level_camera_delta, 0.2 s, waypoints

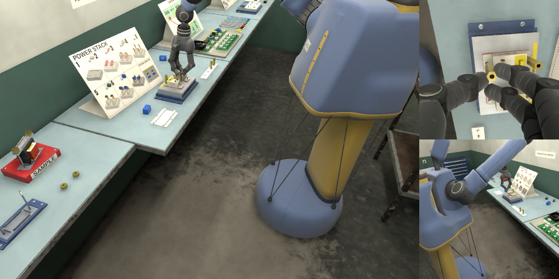R -117 626 1281, -8 100 0, -89 -8 45, 0, tips 0 -12 176, 15 15 179, -15 4 175. Base. Camera 1579, 2 63 77, 100 -3 0

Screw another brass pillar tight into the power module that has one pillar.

R500502500501500500500t500507497i500489496m500499500 B500500500
